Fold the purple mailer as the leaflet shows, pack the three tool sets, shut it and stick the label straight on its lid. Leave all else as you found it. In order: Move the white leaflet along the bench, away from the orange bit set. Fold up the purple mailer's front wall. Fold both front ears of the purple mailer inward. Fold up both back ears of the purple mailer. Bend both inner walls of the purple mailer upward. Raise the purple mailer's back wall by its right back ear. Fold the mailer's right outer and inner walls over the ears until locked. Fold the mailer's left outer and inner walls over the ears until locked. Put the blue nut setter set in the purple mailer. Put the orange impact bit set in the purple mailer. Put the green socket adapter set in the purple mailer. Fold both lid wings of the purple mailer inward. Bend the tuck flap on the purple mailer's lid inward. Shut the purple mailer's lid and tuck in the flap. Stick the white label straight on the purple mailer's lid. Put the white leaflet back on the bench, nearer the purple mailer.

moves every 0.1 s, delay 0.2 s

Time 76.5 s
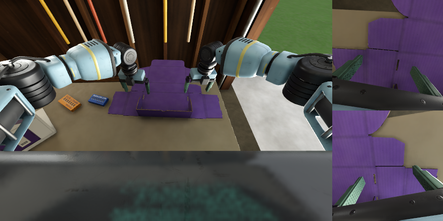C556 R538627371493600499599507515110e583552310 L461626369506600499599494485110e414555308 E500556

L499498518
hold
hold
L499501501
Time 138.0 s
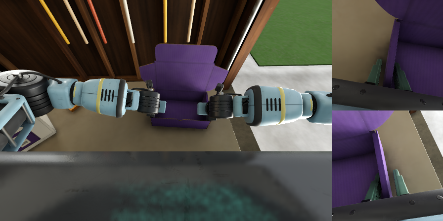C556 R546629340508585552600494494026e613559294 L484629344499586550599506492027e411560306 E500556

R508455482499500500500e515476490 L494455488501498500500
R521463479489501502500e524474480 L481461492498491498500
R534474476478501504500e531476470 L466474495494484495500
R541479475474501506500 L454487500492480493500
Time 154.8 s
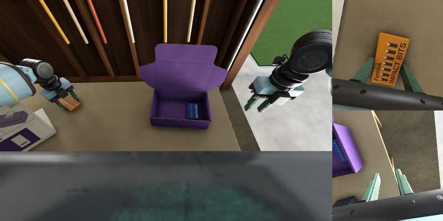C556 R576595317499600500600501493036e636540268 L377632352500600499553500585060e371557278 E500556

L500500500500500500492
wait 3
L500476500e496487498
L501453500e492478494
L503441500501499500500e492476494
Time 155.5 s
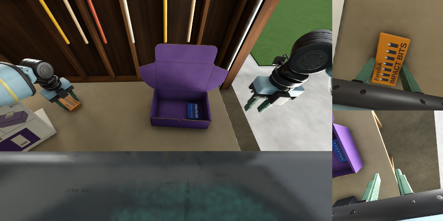C556 R576595317499600500600501493036e636540268 L377632351500600499553501585055e371557278 E500556

L509447498500500500500e494481495
L525458498500506499500e498485500
L542475496499512500500
L552488496500514500500
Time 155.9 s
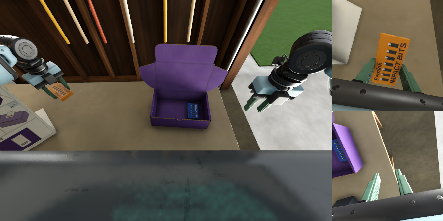C556 R576595318499600500600501493036e636540269 L380609352500600500554500584055e367549276 E500556

L556497495500514500500
L556502494500514500500
L556502494500514499500e513501516
L556502494499514499500e515500518
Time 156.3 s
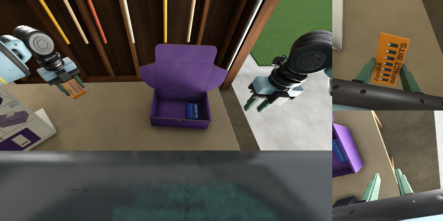C556 R576595318499600500600501493036e636540269 L402605350499600500570500571055e369547279 E500556

L556501494500515500500e518501520
L556502493500515500500e521503521
L557501494500514500500e524502522
L556502494500514500500e527503523
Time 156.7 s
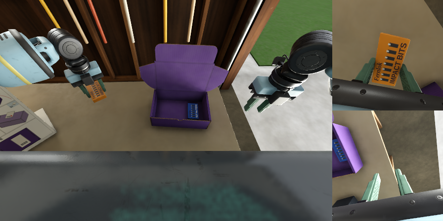C556 R576595318499600500600501493036e636540268 L426606346499600500584500554055e376548286 E500556

L557502494500514500500e530503522
L556501494500514499500e532502522
L556501494500514499500e536503521
L556503493500514500500e538504520
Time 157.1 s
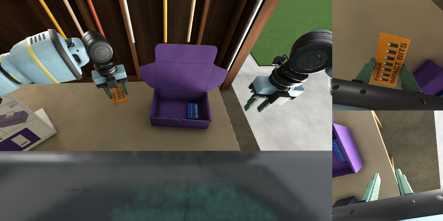C556 R576595318499600500600501493036e636540269 L450606344499600500593500535055e387549296 E500556

L557500494500515500500e541501519
L556503493500515500500e543502518
L556501494500514500500e545502515
L556501494500514500500e547501512
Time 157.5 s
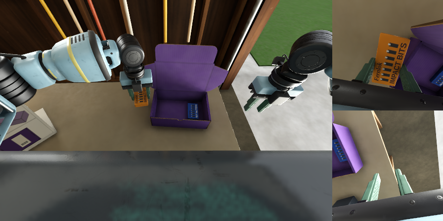C556 R576595318499600500600501493036e636540269 L474607341500600499599500514055e404550305 E500556

L553501494500514500500e545501508
L532501496e528500504
L511500499501503500500
hold
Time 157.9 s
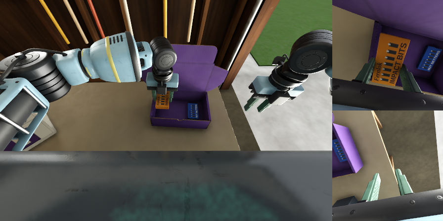C556 R576595318499600500600501493036e635540269 L497608339499600499600501494055e424551311 E500556

L498499500500500499500
hold
L500503500
L501520500
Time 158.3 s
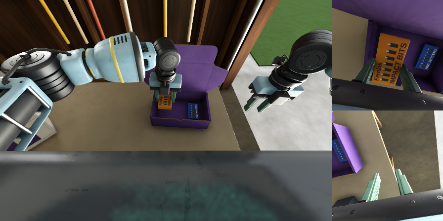C556 R576595318499600500600501493036e636540269 L498608339500600500600500493055e426551311 E500556

L500539499
L500546499500501500500
L500542500
L500532500
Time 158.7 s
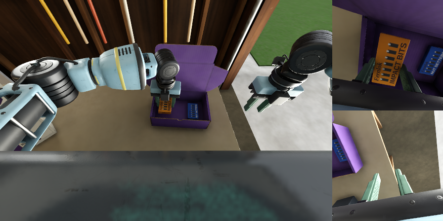C556 R576595318499600500600501493036e636540269 L498619339500600499600500494055e427556310 E500556

L500521499
L500510500
L499503500
hold
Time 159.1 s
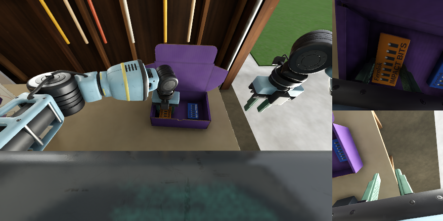C556 R576595318499600500600501493036e636540268 L498631339500600500600500493055e428563309 E500556

hold
L500500500500500500510
L500500500500500500508
hold
hold
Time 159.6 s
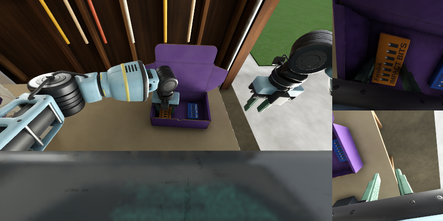C556 R576595318499600500600501493036e636540269 L498632339500600500600500493063e428564309 E500556

hold
hold
L500484500e498488503
R500499500 L500468500
L500460501
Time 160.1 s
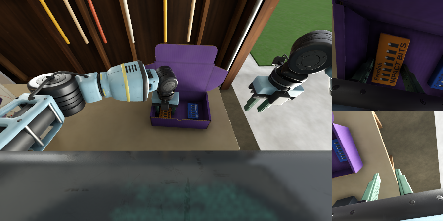C556 R576595318499600500600501493036e636540269 L498632339500600500600500493063e428564309 E500556

L500462500
L501460500
L501463499
L500477500
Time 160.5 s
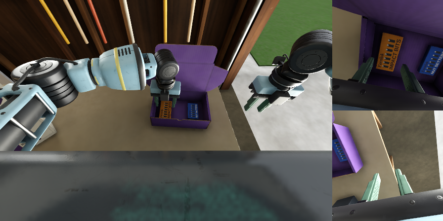C556 R576595318499600500600501493036e636540269 L498615339500600500600500493063e426556310 E500556

hold
hold
hold
hold
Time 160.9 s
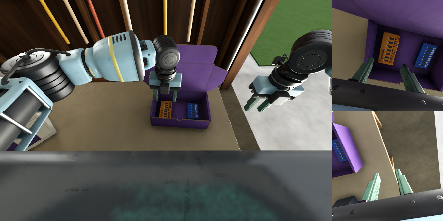C556 R576595318499600500600501493036e636540269 L498607339500600500600500493063e426551311 E500556

hold
R500499500
R500499499
hold
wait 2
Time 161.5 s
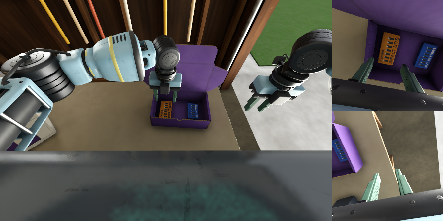C556 R576595318499600500600501493036e636540268 L498607339500600500600500493063e426551311 E500556

B496500497
B483499490
R500499499 B468499480
B459499475
B461499476
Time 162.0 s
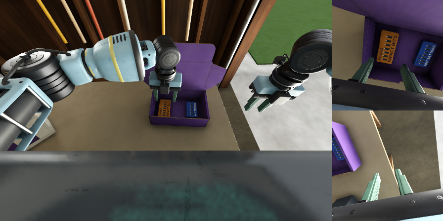C557 R576595317499600499600501493036e636540269 L498607338500600499600500493063e425551310 E500556

B474499484
hold
hold
hold
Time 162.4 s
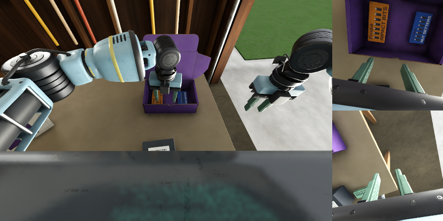C556 R576594318499600501600501493036e635540271 L498606339500600500600500493063e426551313 E500556

hold
hold
hold
hold
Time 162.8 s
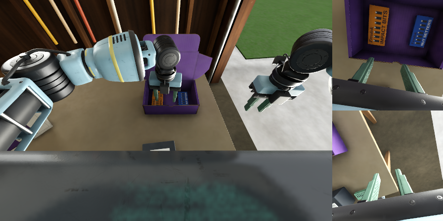C556 R576594318499600500600501493036e636540269 L498607339500600500600500493063e426551311 E500556

hold
hold
hold
L509500480500513500515
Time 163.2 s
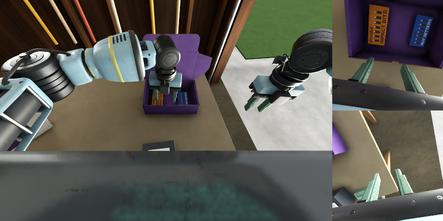C556 R576595318499600500600501493036e636540268 L498607339500600500600500493063e426551311 E500556

L517501461500526500500
L521501451500532500500
L522500451500532500500
L521500453499531500500e516498501
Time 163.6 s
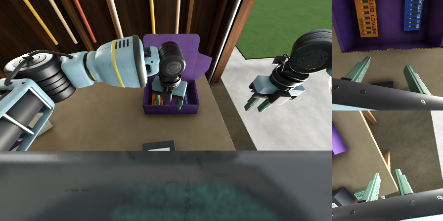C556 R576595318499600500600501493036e636540268 L502607328500600500595500469078e427552311 E500556

L521500453499531501500
L521500453500531501500
L521501452500532500500
L520500453499531500500
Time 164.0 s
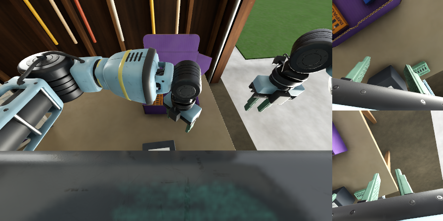C556 R576595318499600500600501493036e636540269 L511607308500600500570500429078e433552311 E500556

L520500452499531500500
L521500452500531500500
L520501456500529500500
L512500472500518500500
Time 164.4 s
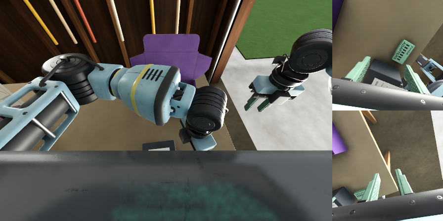C556 R576595318499600500600501493036e636540269 L520607287500600500530500405078e445553311 E500556

L504500490499507500500
hold
hold
L500500500500499500500
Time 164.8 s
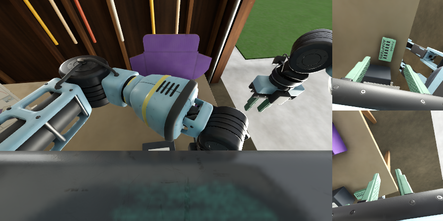C556 R576595318499600500600501493036e636540269 L524607278500600500508500400078e454553309 E500556

hold
L500512500e500502500
L499533501
L499545501500499500500
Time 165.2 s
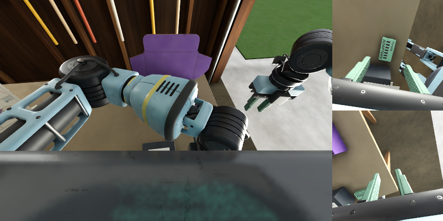C556 R576595318499600500600501493036e636540269 L524607278500600500509500400078e454553309 E500556

L500542500
L500535500
L499531500
L499522500
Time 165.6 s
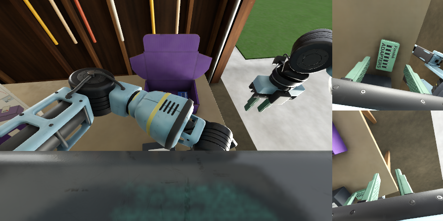C556 R576594318499600500600501493036e636540268 L524625278500600500510500400078e454560308 E500556

L500510500
hold
hold
L500500500
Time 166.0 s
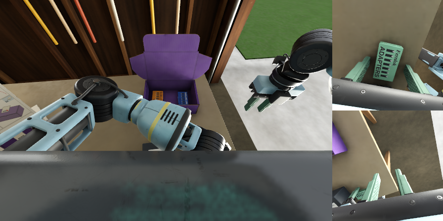C556 R576594318499600500600501493036e636540268 L524632278500600500510500400078e454565306 E500556

L500500500500500500492
hold
hold
L500500500500500500492
hold
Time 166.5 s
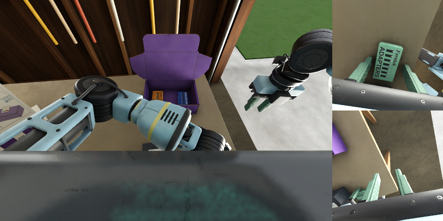C556 R576595318499600500600501493036e636540268 L524632278500600500510500400070e454565306 E500556

L500500500500500500492
hold
L500500500500500500492
hold
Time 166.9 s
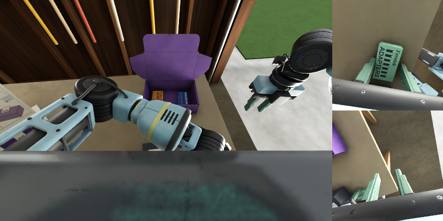C556 R576595318499600500600501493036e636540269 L524632278500600500510500400054e454565306 E500556

L500500500500500500492
hold
L500500500500500500492
hold
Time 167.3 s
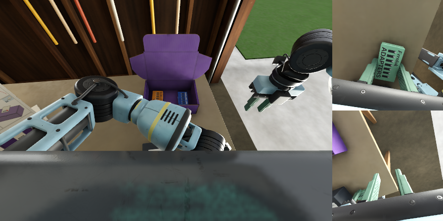C556 R576595318499600500600501493036e636540268 L524632278500600500510500400045e454565306 E500556

hold
L500477500
L500455500
L500444502e500468507
L499448506500498500500e498470506
L495458521500489500500e489476506
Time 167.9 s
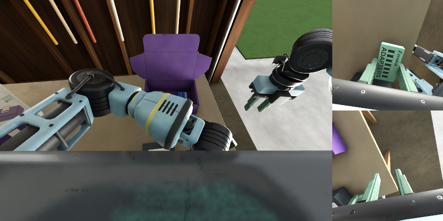C556 R576594318499600500600501493036e636540268 L524620278500600500510500400045e453561308 E500556

L491473537500479500500
L488488547500473500500
L487498551500472500500
L486502553500471500500
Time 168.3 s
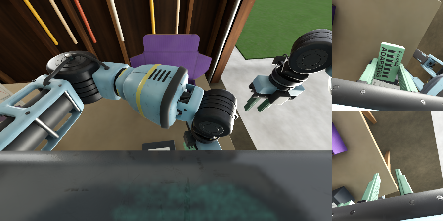C556 R576595318499600500600501493036e636540269 L521605289500600500530500405045e449551311 E500556

L486502553501471500500
L486503553501471500500
L487503552501472500500e489498501
L487503552501472499500e492497501
